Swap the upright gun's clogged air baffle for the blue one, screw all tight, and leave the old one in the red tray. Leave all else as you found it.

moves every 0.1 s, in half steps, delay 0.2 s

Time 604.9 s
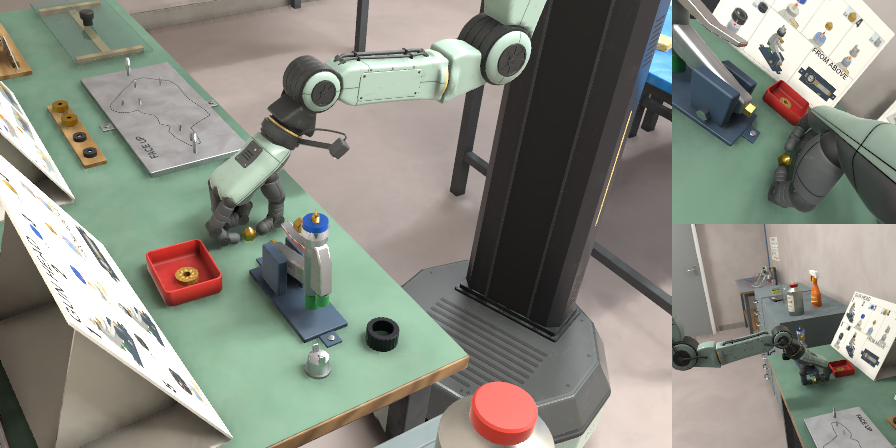C537 R474690491500600500416500446017t522531629i523581630m508553589r487548579e572633552

Ri500495500
Ri501495500
Rt500502500i501495500
Rt500503500i501496501
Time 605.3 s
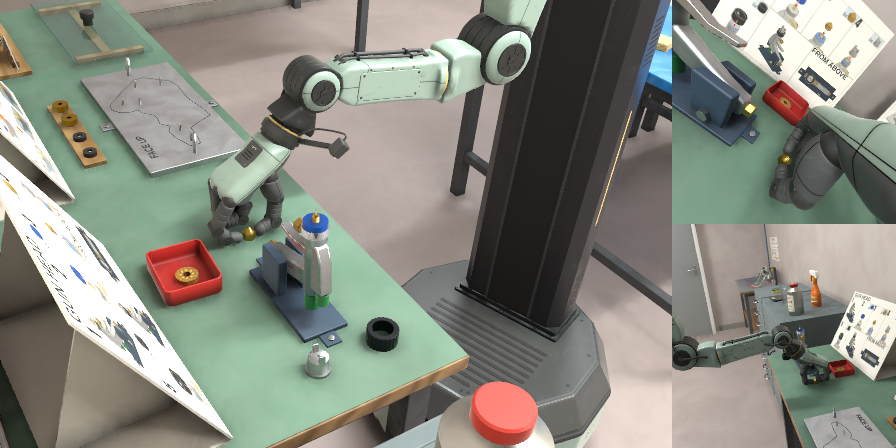C537 R474690490500600500416500446009t522536629i524575630m508553589r487548580e572633552

Rt500500499i499500500
Rt500503498i500497498m500500498r500500498
Rt501506497i501494497m500500496r500500496
Rt501508497i501493497
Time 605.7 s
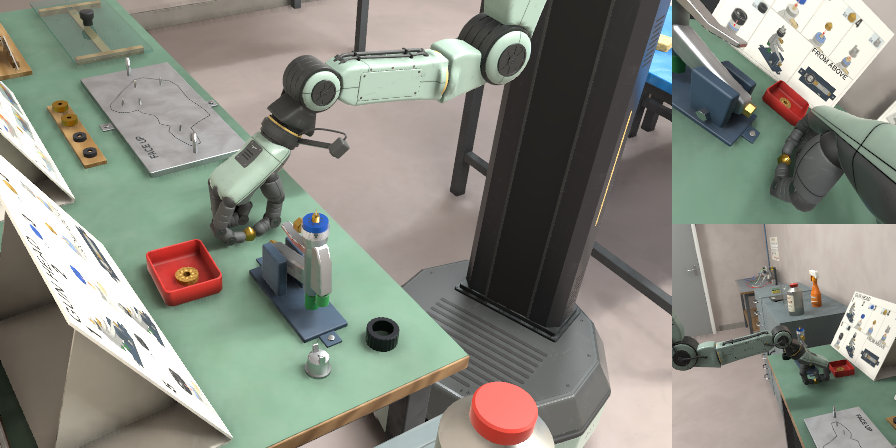C537 R474690491500600500416500446006t522537629i524572631m508553589r487548580e572633552

R500500500t501508497i502492497m500500496r500500496
R500494500i501492497m500500496r500500497
R500486500m500500496r500500497
R500480500m500500496r500501497
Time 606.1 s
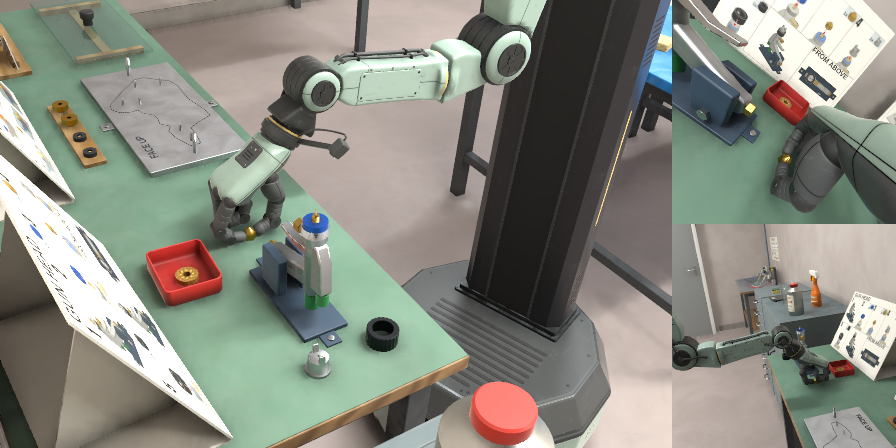C537 R474690491500600500416500446005t523538628i524571630m508553585r487548575e572633552

R500482500
R500484500500500503500m500500497r500501497
R500484500495500507500m500500497r500501497
R504486502492500512500
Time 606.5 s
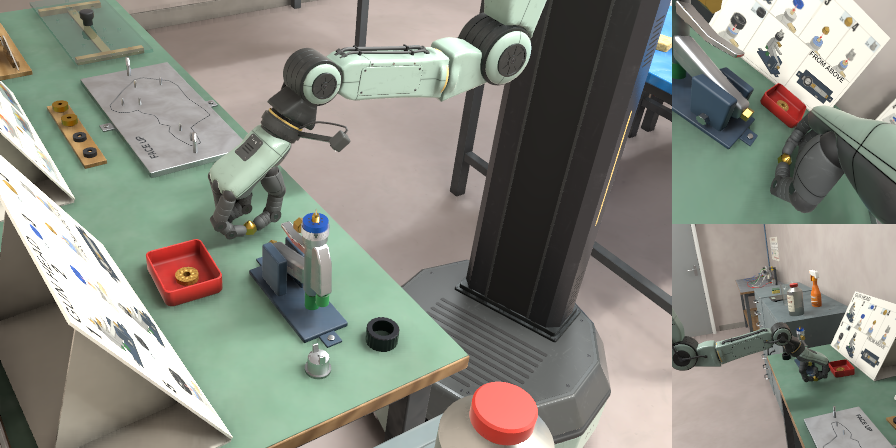C537 R474687491500600500416500446005t523538628i524571630m508553580r487549571e572633552

R504484502488500519500m500501498r500501498
R506480500483500523500
R508472500480500526500
R512462495477500529500
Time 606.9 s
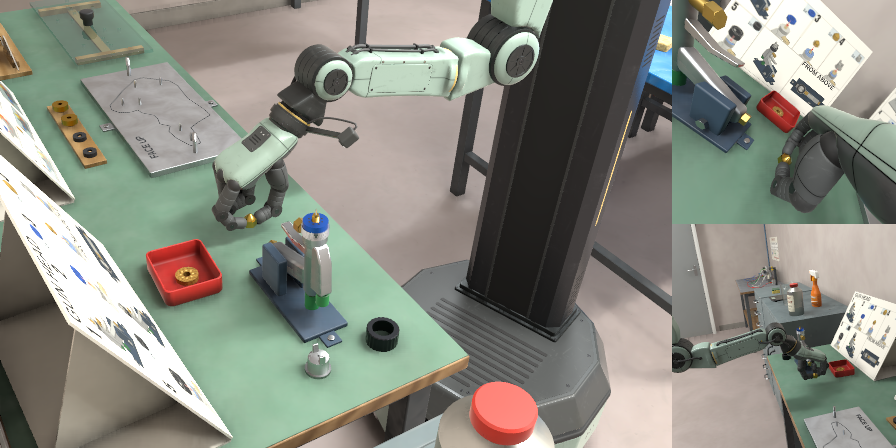C537 R474683490490599494417489446005t523538628i524571630m508553577r487550568e578635555

R515452489475500529500
R522442477475500529500
R527434464473500527500
R533430451476498522500
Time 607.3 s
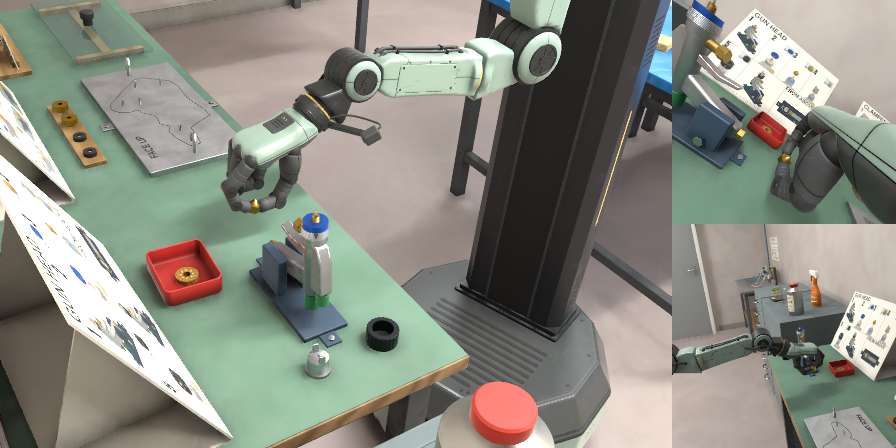C537 R475675489470593478422463450005t523538628i524571630m508554576r487551567e589637561

R540432439481498515500
R541436430486498505500
R543440425493498495500
R543442420503498486500
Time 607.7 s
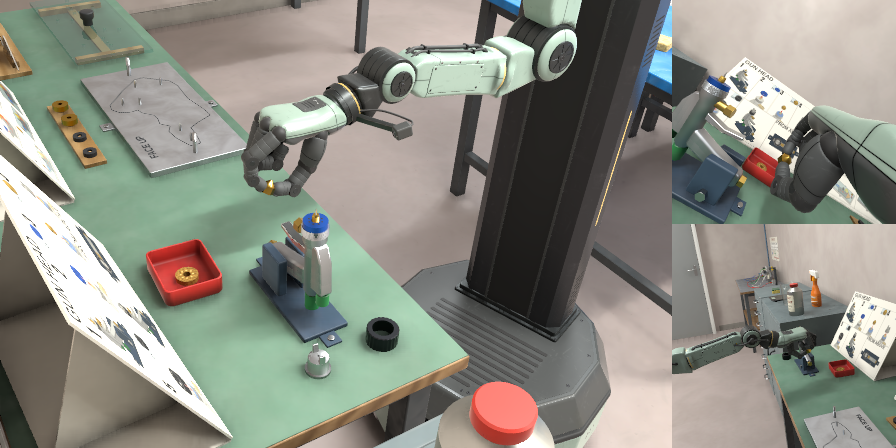C537 R482659478455582464430443457005t523538628i524571630m508554576r487551567e596637565

R542446418512496481500
R536456427518496475500
R528468439523498471500
R522478450525498471500i502491495r500501500
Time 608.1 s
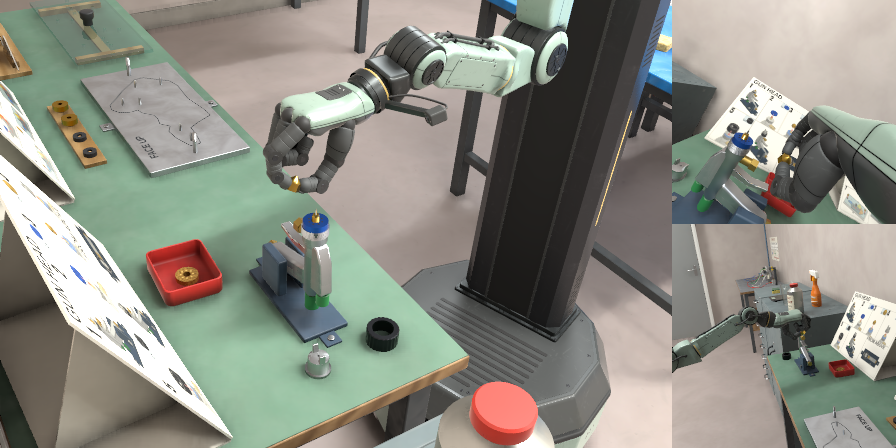C537 R492646460463586464426449456005t523538628i524571630m508554576r487551567e589637558

R516486461527498473500
R511494471527500473500
R507500478527500476500
R503504486522500480500
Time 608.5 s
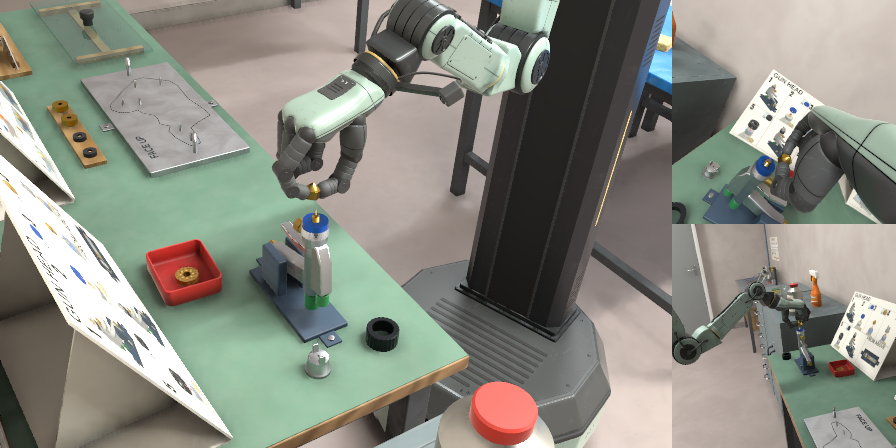C537 R497642449482596481418475448005t523538628i524571630m508554576r487552567e577632541

R500506492516500485500
R499508496510498491500
R499510499506498495500
R499506501503500497500
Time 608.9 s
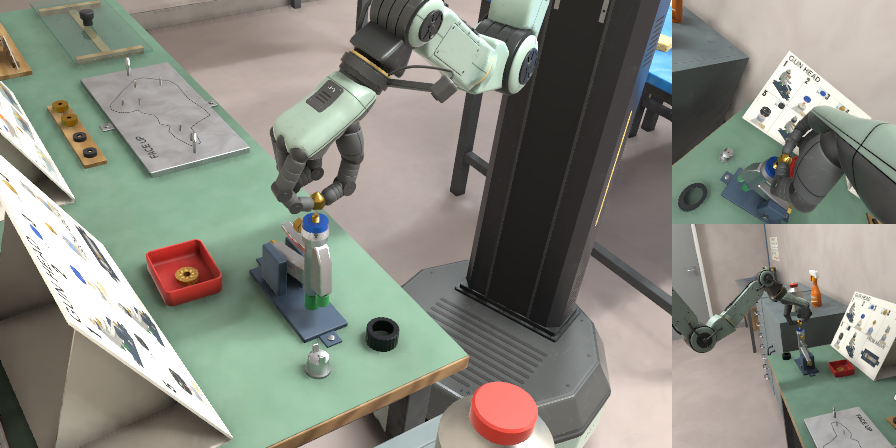C537 R499643446498600497416496446005t523538628i525571630m508554576r487552567e569627529

hold
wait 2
R500502500
R500506500
R499508501
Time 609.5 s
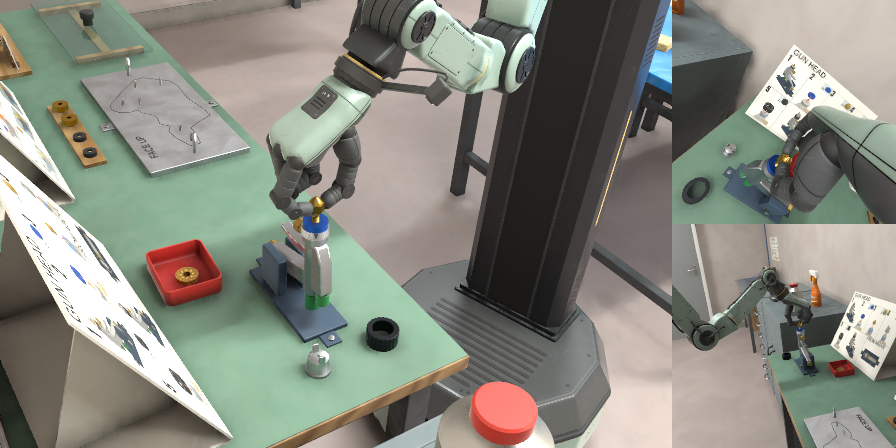C537 R499644446500600500416500446005t523538628i525571630m508554576r487552567e568626528

R499508501
R500508500
R500508500
R500506500
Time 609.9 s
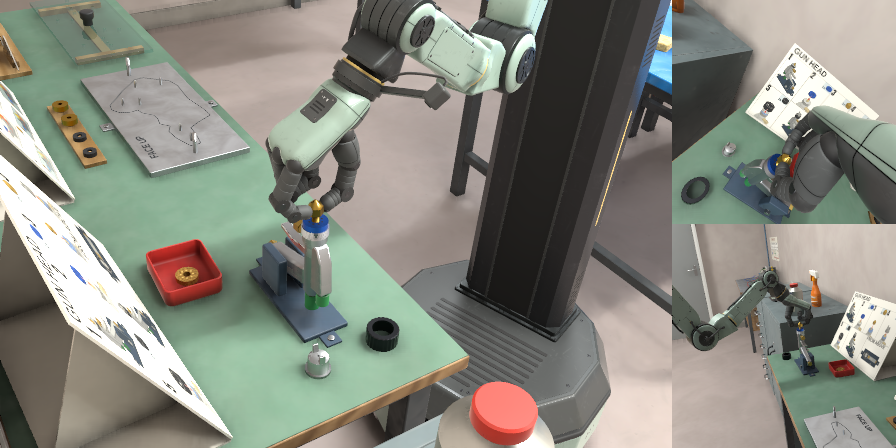C537 R499646447500600500416500446005t523538628i525571630m508554576r487552567e568626529

R500506500
R500504500
hold
hold
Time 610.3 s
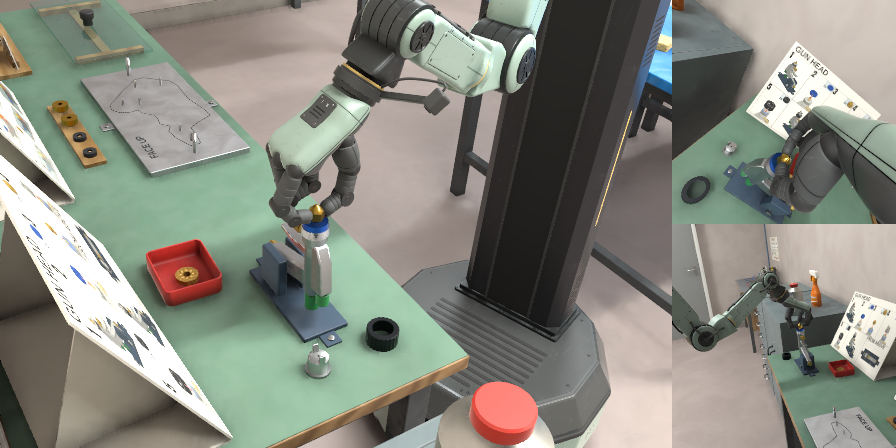C537 R499647446500600500416500446006t523537628i525570630m508554576r487552567e569626529

R500502500500520500500
R501502501500542500500
R501502501501560499500
R501502501501572499500
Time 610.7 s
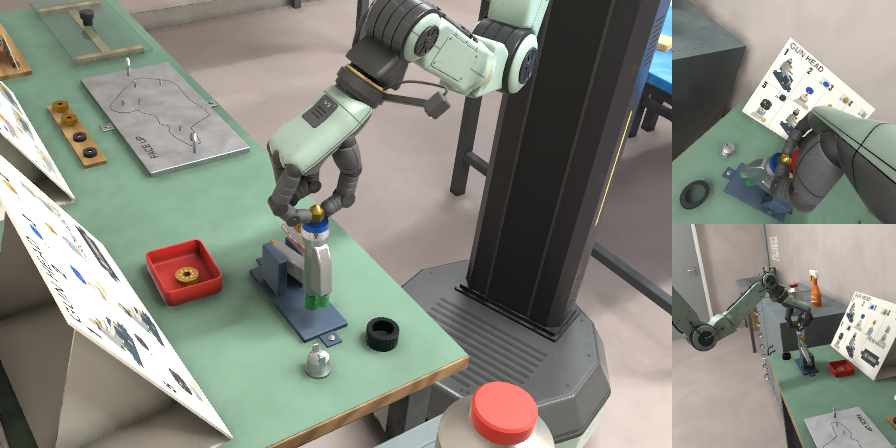C537 R499647447500600499411500455006t523537628i525570630m508554576r487552567e569626528

R503502500501576501500
R504502502503576500500
R503500500501576499500
R503500500501574499500
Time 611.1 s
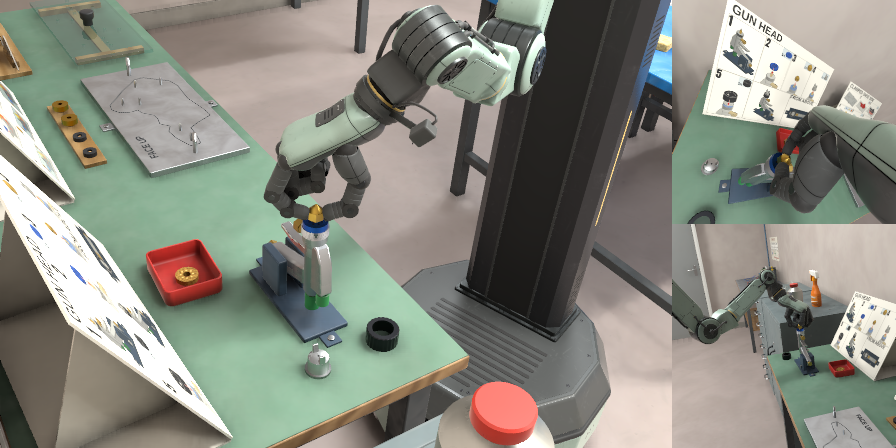C537 R499647447499600499400499508006t523537628i525570630m508554576r487552567e570623520

R503500500501564499500
R503500500501550499500
R501500499500526500500
R500500500500508500500
